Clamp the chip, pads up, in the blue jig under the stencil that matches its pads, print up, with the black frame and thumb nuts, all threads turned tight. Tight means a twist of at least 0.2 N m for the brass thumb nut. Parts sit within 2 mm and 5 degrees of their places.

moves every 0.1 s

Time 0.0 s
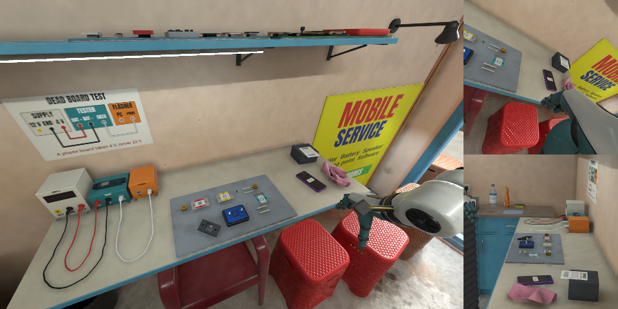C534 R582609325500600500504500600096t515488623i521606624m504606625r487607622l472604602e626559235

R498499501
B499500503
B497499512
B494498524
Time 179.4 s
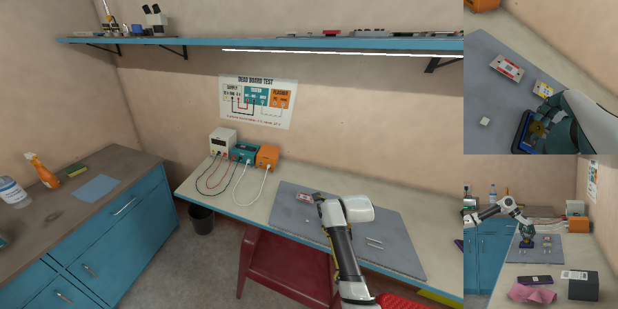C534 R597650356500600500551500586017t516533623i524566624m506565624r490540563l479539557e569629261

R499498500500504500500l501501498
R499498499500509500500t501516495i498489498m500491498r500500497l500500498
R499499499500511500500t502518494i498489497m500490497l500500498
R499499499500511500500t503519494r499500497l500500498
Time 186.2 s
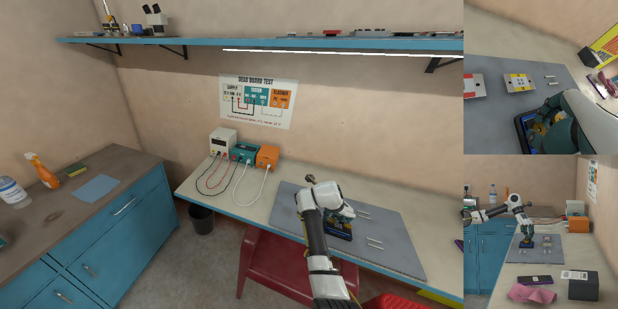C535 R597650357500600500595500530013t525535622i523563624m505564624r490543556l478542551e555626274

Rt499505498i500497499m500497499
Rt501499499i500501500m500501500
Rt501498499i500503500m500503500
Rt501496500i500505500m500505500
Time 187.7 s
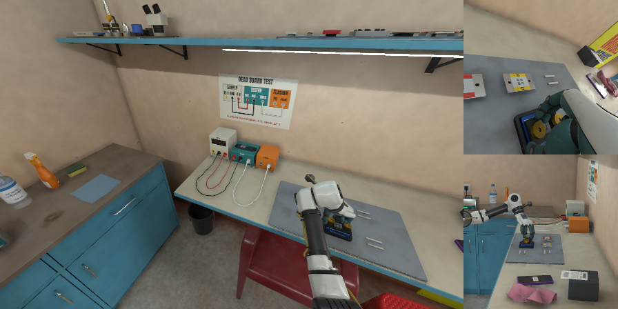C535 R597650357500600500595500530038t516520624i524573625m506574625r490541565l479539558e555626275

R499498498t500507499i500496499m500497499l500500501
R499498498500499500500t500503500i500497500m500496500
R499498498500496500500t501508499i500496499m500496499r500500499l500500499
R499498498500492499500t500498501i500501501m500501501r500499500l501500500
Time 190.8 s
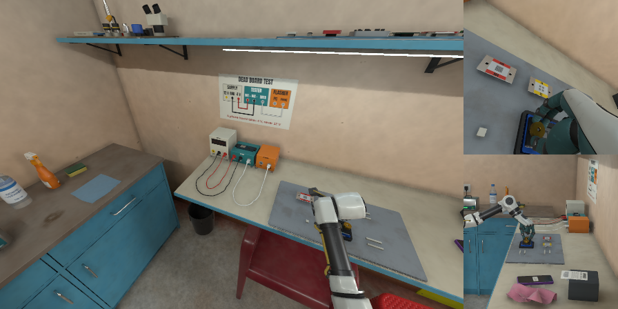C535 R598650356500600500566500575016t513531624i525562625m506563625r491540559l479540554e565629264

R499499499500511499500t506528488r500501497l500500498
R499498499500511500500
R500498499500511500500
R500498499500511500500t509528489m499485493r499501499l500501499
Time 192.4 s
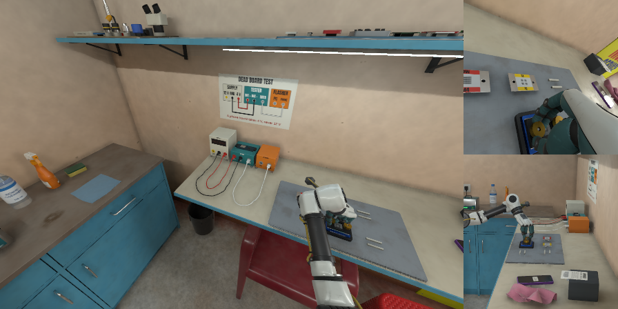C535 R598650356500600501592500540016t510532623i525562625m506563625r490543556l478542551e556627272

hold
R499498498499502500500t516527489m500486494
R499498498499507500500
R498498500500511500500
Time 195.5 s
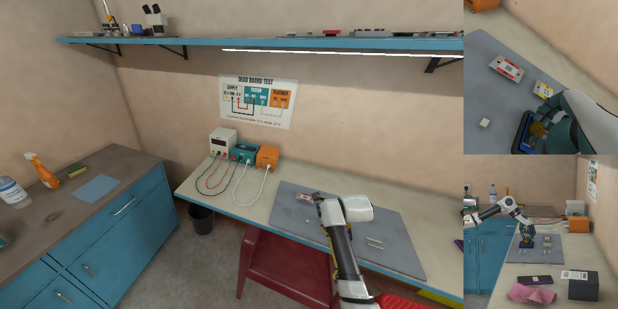C534 R597650356501600500551500586022t515530624i524566626m506566626r489540566l478539559e568629262

Rt502521492i498487496m500489495r501500497l501501497
Rt503526490i498485495m500487494
Rr500500497l501501497
R499497500500505500500t503526490i498485495m499487495r500500497
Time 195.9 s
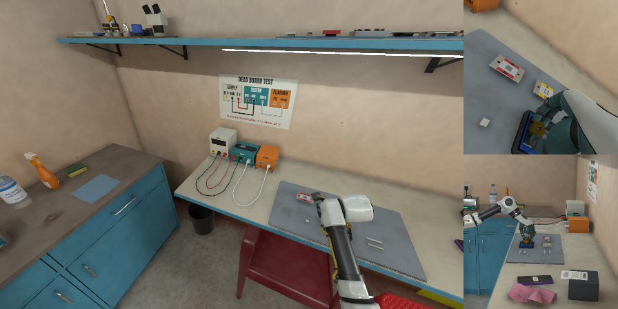C534 R597650356500600500552500585017t515532623i524565625m506565625r490540562l479540556e568629262

R498497500501510501500l500500498
R498498500501512501500r500500497l500500498
R499498500500512500500
R499498500499513499500t506526490r500501497l500501498
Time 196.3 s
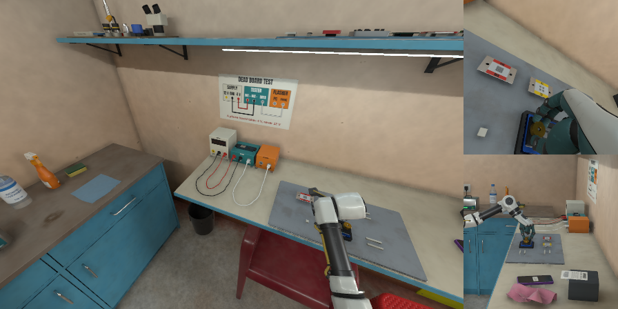C534 R597650357500600500566500575017t513532624i524563625m505564625r490540559l479540553e565630264

R499498499500513499500
R499498499500513500500
R499498499500512500500t507527489r499501499l500501498
R499498499500512500500
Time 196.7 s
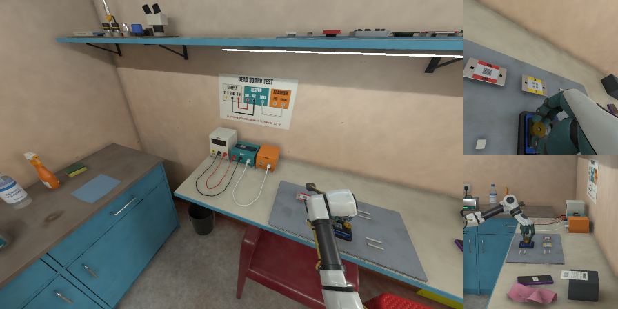C535 R597650357500600500577500563016t512532623i524563625m505564625r490541557l478541552e561629267

R499498499500513500500
R500498499500513500500t510526489r500501499
R500498498500512500500
R500498498500508499500
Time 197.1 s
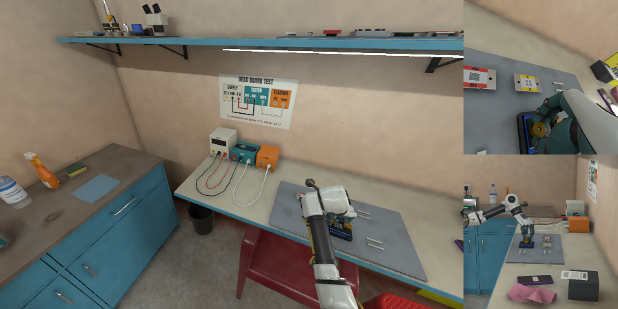C535 R597650356499600501587500549016t510533623i525562625m505565625r490542556l478542551e558628270

Rt513526489m500486494r500501499
hold
hold
R500498498500507500500
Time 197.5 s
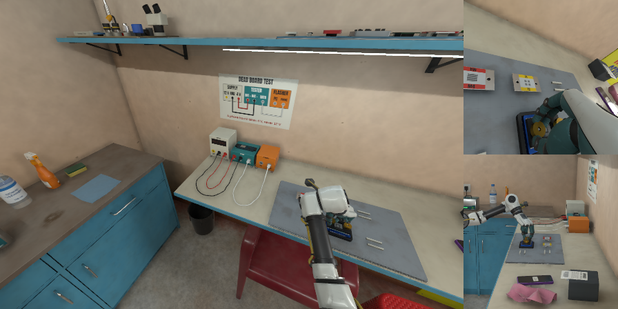C535 R597650356500600501589500546016t511533623i525562625m506565625r490543556l478542550e557628270

R499498499500513500500t514527489
R499498499499511500500
hold
Rt515527488i496487495
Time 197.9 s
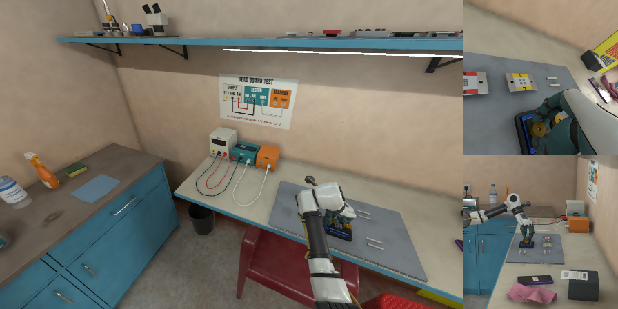C535 R597650356500600500594500535015t511533623i525562625m505564625r490543555l478542550e556627273

hold
Rt512521493i497490497m500490496
R499497499500500500500t504507498i499496499m500496499
R499497500500499500500t500499500i500501500m500501500
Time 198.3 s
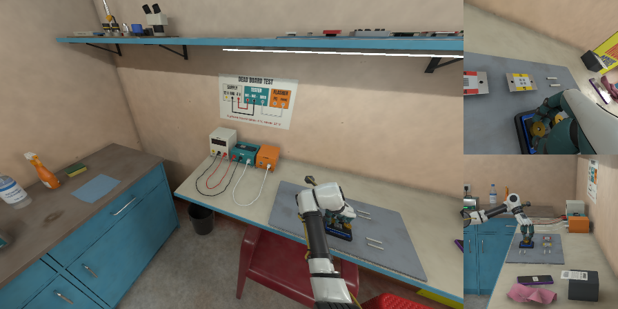C535 R597650357500600500593500536017t510532623i526563625m505565625r490543555l478542550e556627273

R499497500500497500500t500497500i500503500m500503500
R499497499500494500500t501495500i500505500m500505500
R499498499501485500500t503494500i499506500m500505500r500498504l500498504
R499499499501475500500t504495501i499504500m501502500r500499503l500499503
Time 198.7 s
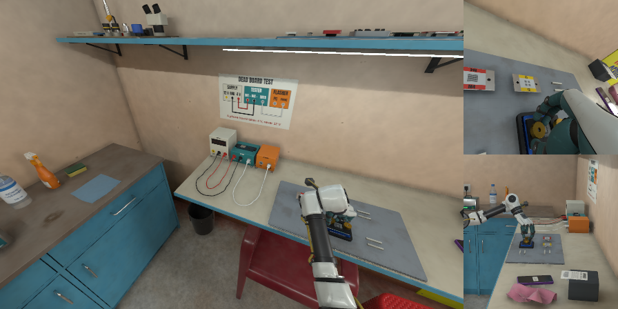C535 R597650357500600500586500551028t512526623i525569625m505570625r490542558l478541552e557628271

R500499498500462500500r500498507l501498506
R500498498500455500500i499500500r500499504l500499502
R499497498501468500500t501500500l501498503
Rr500500502l501499503
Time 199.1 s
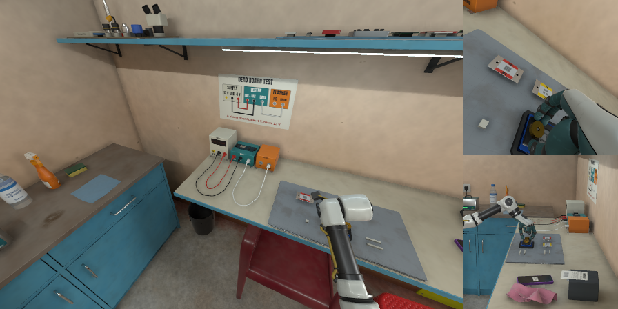C534 R597650357500600500551500586030t514524624i524569625m506570625r490540562l478539556e568629262

Rr500500502
R498498500500500500500r500500502
Rr500500502l500500501
Rt500505500i500495500m500494500
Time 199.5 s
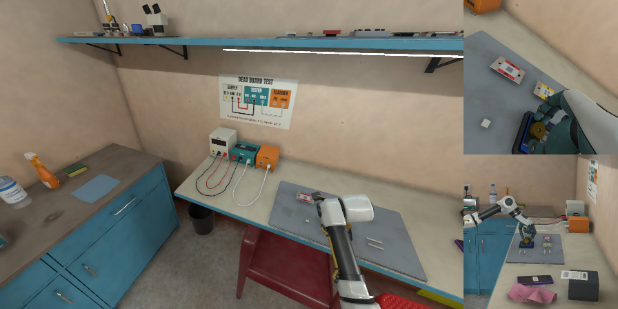C535 R597650356500600500551500586030t515524624i524569625m506570625r490540565l479539559e569629262

R500499499t500511500i500489500m500488500
R499500499t500511500i500489500m500488500
Rt501500500i500501500m500499499
Rt502511496i499498498m500496496r500500499l500501499
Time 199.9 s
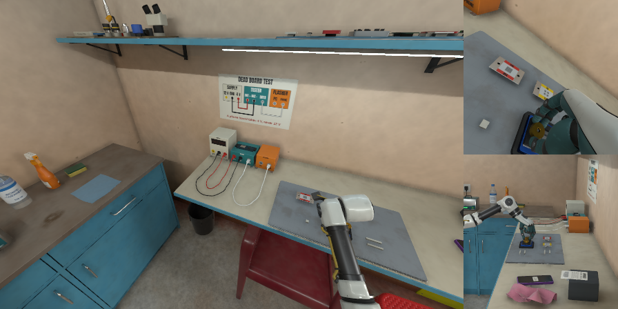C534 R597650357500600501551499586020t514529625i524563626m506564627r490540566l479539559e569629262

Rt503522491i498493496m499490494r500500497l501500498
Rt503527489i498488496m499487494l501500497
Rt503524490r500500497l501500497
Rt503525490i498487496m500484494r500500497
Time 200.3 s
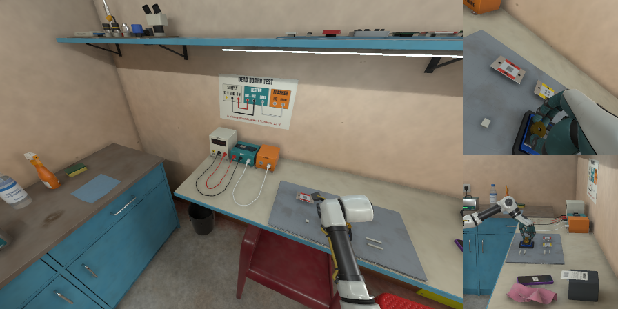C534 R597650356500600500551500586017t515532623i524563625m506565625r490540562l479539556e569629262

Rt502522492i498489497m500486495r500500497l500500498
Rt501517495i498492498m500488496r500500497l500500498
Rl500501498
Rr500501497l500501498
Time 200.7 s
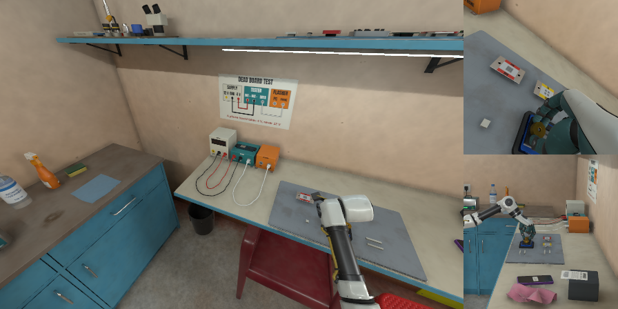C534 R597650357500600501551500586018t515531624i524563625m506565625r490540559l479539554e568629262

R499499499499501500500t501518494
R499499499499505500500t501520493i499491497l500501498
R499499499500509500500t502522492i499489497m499487495r499501499
R499499499500511500500t502525490i498488496m499485494l500501499
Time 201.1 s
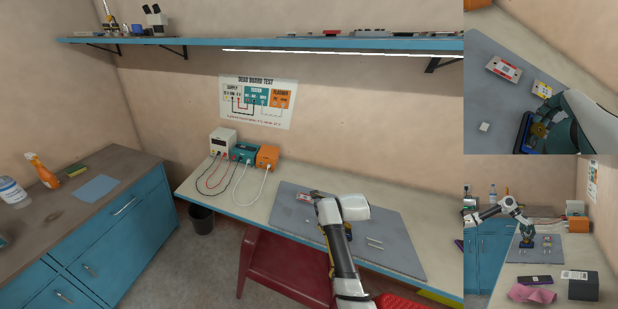C535 R597650357500600500558500581017t514531624i524562625m506565625r490542557l479541551e567629263

R500499498500512500500t503526489r499501499
R500499498500513500500m500484493r500501499l500501500
R500499498500512500500t504526490
R500499498500512500500
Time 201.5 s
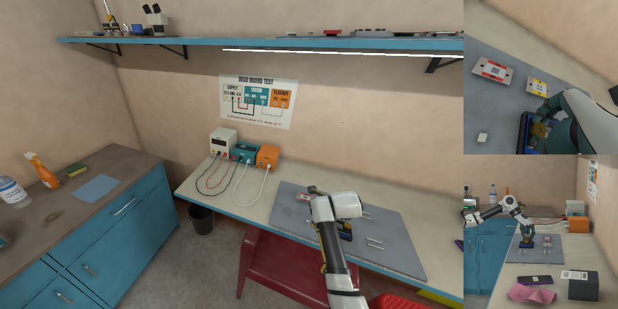C535 R597650357499600501571500570017t512532623i524562625m507565625r490543556l478542551e563629265

R500498498499512500500
hold
R500499497500503499500t508526490
hold
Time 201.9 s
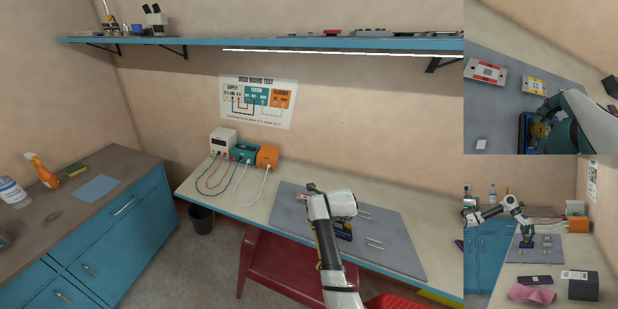C535 R597650356500600500577500563017t512532623i524562625m507565625r490543556l478542551e561629267

hold
R500499498499506500500
R500498498499511500500
R499498498500508500500
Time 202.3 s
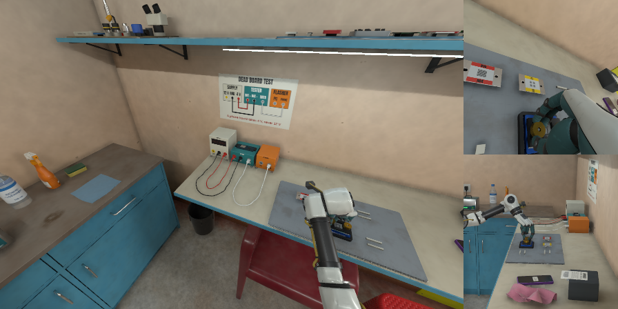C535 R597650356500600500583500556016t511532623i524562625m507565625r490543556l478542551e559629268

R500498498500503500500t509526490i497488496
hold
hold
R500498498500506500500t511526489
R499498498500510500500
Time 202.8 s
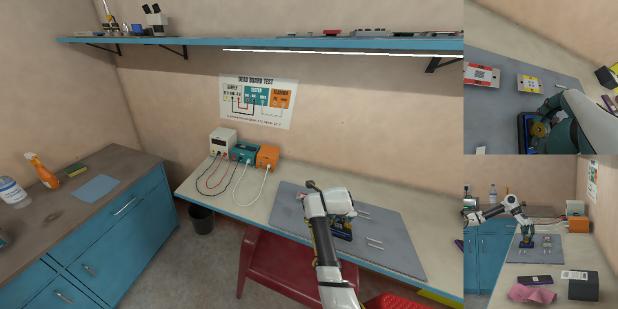C535 R597650356499600500585500553017t511532623i524562625m507564625r490543556l478542551e559628269

hold
R499498498500503500500
hold
Rt512526490
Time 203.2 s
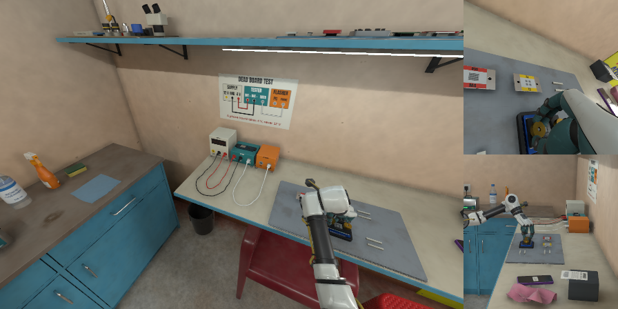C535 R597650356499600500588500548016t511532623i524563625m507565625r490543556l478542551e558628270

Ri497495500
Ri497490497
hold
hold
hold
Ri498488496
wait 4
Rt503510498i500495498m499495498r500498509l501497508
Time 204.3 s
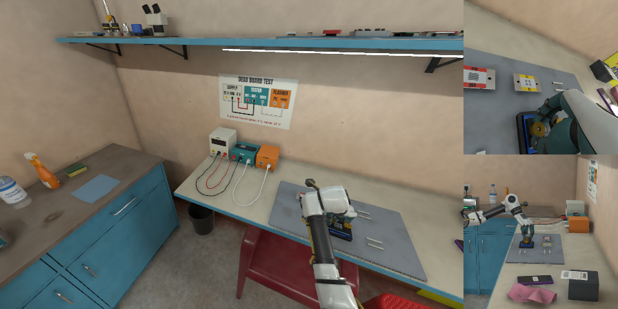C535 R597650356499600500588500548017t512532623i523564626m507565625r490543556l478542551e558628270

Rt504520494i499489497m499490496r500498507l501498506
Rt506530489i498485495m499485494r500500502l501499502
R498499498t507530488r500500497
Rt508529488m499484493r500500497
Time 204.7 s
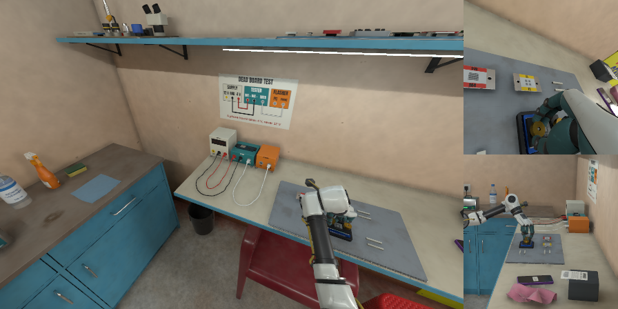C535 R597650356499600500588500548016t511533624i525563625m507565625r490541561l479540556e558628270

R498499498r500501497l500501498
hold
hold
R498499498500504500500i496485494r500501498l500501498
R498498498500508500500
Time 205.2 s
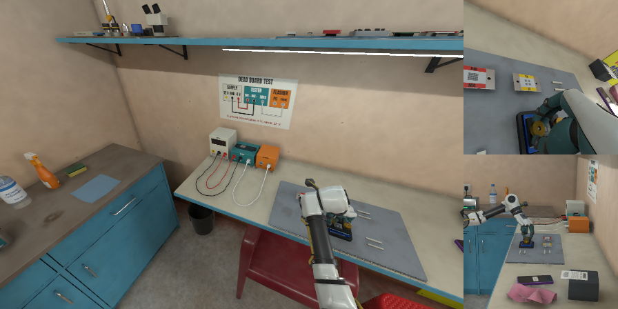C535 R597650356500600501589500546016t511533624i525564625m507566626r490542558l478541553e557628270

R498499499499510500500
R498499499499509500500t510528488i497485495
R498498498500506500500
Rt513528488r499501499
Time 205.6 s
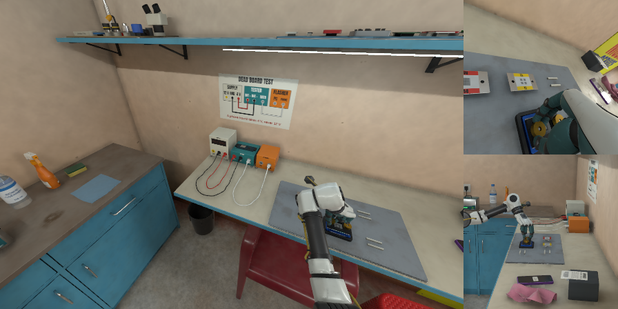C535 R597650356500600500593500536016t509534623i524563625m508566626r490543557l478542551e555627273

hold
hold
R499499498500507500500
R499499498500513500500t514528488m498482492
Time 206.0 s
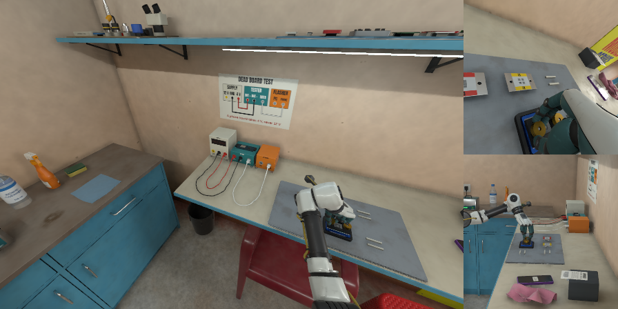C535 R597650356500600501595500530016t509534623i525563625m508566626r489543556l478542551e555627273

R499498498499511500500
hold
Rt516528488i496484494
hold
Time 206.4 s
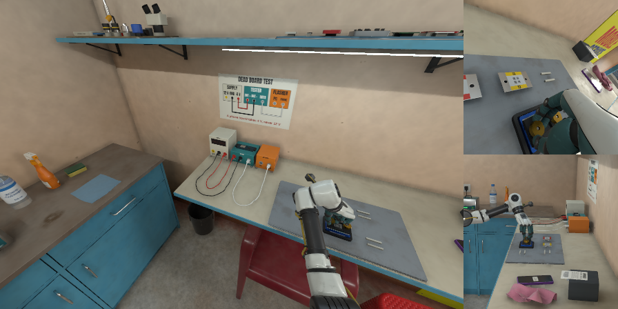C535 R597650356500600500597500523015t511534624i525564626m507564625r489543556l478542551e554626275

R498498500501500500500i496482494m499486494
R497499501501498500500
R496499501500497500500
R496499501500497500500
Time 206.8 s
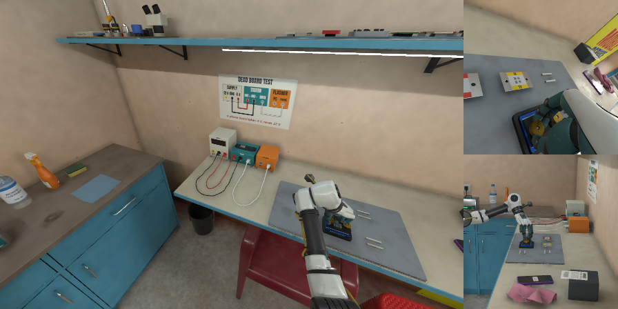C534 R597650356500600500597500526015t511534624i525565626m507564625r489543556l478542551e554626275

R496499501500497501500
hold
hold
Rt508508500i496480493
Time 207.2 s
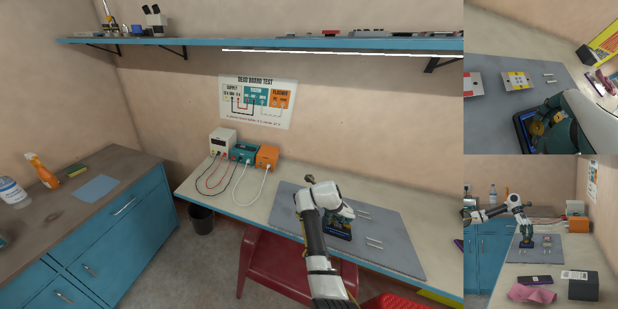C534 R597650356500600500596500528015t512534624i524565626m507563625r489543556l478542551e554626275

Rt508510500
hold
R495500499t508515498i498483494
Rm499490496
hold
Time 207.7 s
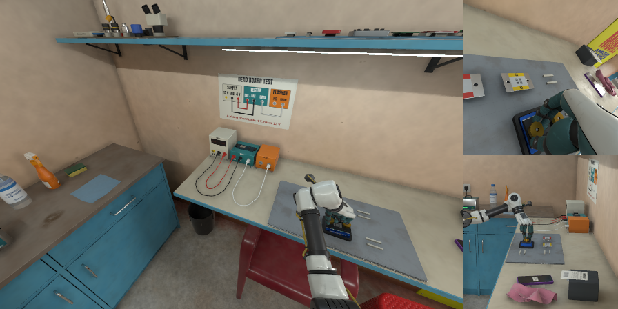C535 R597650356500600500596500528016t512531626i524562626m506561624r489543556l478542551e554626275

R495501499500500500500t508514498
hold
hold
R497501499
R498500500
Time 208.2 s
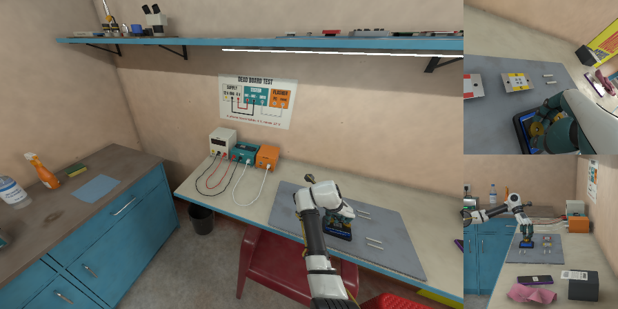C535 R597650356500600500596500528016t512530627i525562626m506561624r489543556l478542551e554626275

R499500500
R499500500
R499499500
hold
hold
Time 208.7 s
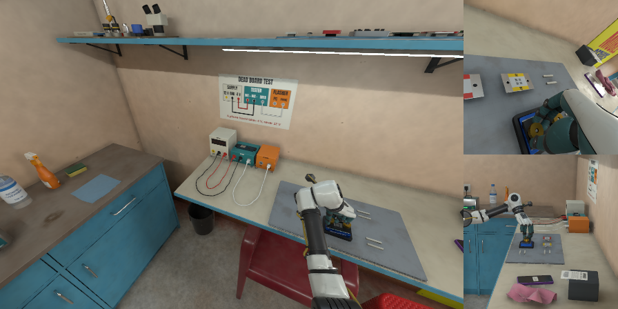C534 R597650357500600500596500528016t512529627i524561625m506559624r489543556l478542551e555626275

Rt504508499i498493498m500496498
Rt500501500i500501500m500501500
Rt500498500i500502500m500502500
Rt501496500i500504500m500503500
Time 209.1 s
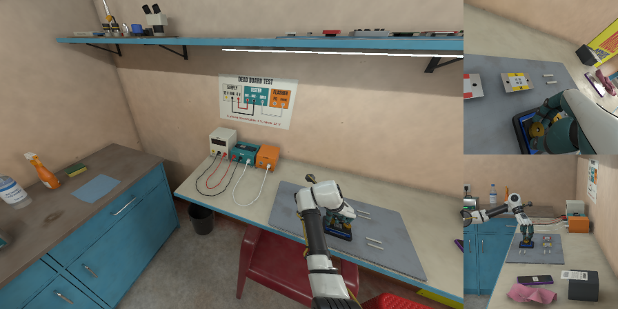C535 R597650356500600500596500528020t511528627i525564626m506563625r489543556l478542551e555626275

Rt502487498i500509499m500509499r500499502l500499502
Rt503486497i500514499m500516500r500498505l500500503
Rt503494497i499509500m500516500r500499504l500499504
Rt502502499i499500501m500504501r501497504
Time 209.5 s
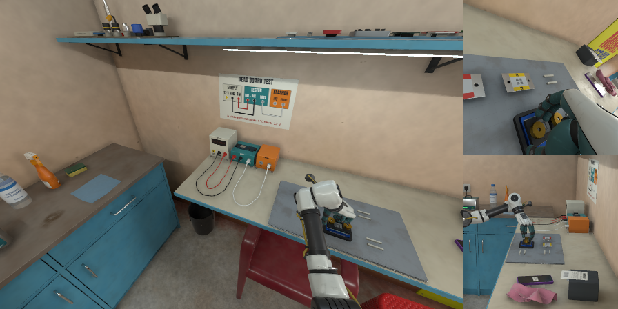C535 R597650357500600500596500528045t514517624i524576625m506579625r490542560l478541555e555626275

R500498499t501505500m500495501r501498504l501497504
Ri500496500l501498503
Rt500502500m501496500r500500502l501499503
Rr500500502
hold
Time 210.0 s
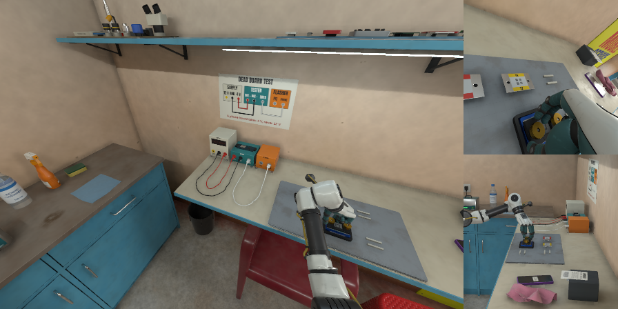C535 R597650357500600500596500528035t515521625i524571625m507572625r491539565l479539559e555626275

Rl500500501
Rr499501501
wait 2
R499498499500492500500t500504500i500498500m500499500
R499498499500482500500t501509498i500496499m499496499r500500499l500501499
R499498498500466500500t500504500i500498500m500498500r501500500l501500500
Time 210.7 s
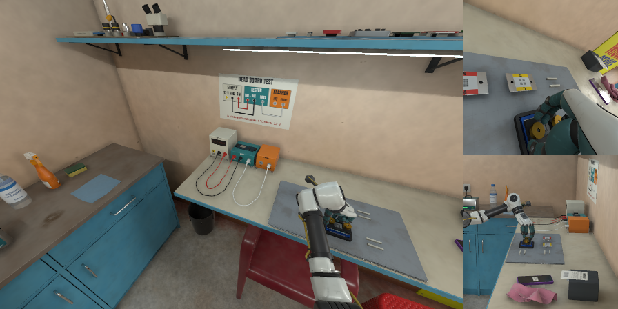C535 R598650357500600500592500540030t515525624i524569625m507571625r490540566l478539560e556627272

R499499498500451500500t500499500
R500498498501445500500r500500501
R500498498501443501500
R499498498501444501500
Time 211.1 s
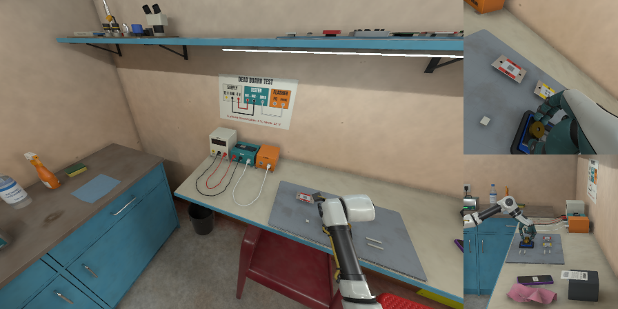C534 R598650356500600499548500588030t515525624i524569625m507570625r490540566l479539560e572628261

R499497499501446501500
R499497499501447501500
R500497499500449501500
R501498499500449501500
